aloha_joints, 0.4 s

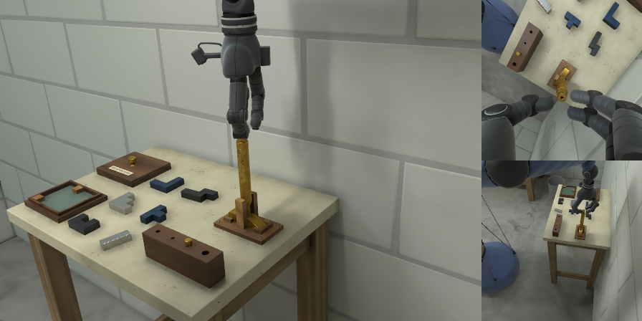R joints 110 18 -116 85 -72 20 132, 864 -58 207, 0 0 -100, 91 41 0, 22, tips 0 -24 159, 15 22 161, -15 20 160. Torso joints 681. Camera 188 -531 509, 74 54 -40, 56 -83 -7
[1.912, 0.320, -2.023, 1.483, -1.255, 0.347, 2.300, 0.15, 0.000, -0.024, 0.159, 0.015, 0.022, 0.161, -0.015, 0.020, 0.160, 0.681]

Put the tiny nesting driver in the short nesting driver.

[1.939, 0.333, -2.024, 1.539, -1.249, 0.355, 2.173, 0.15, 0.000, -0.024, 0.159, 0.015, 0.022, 0.161, -0.015, 0.021, 0.160, 0.681]
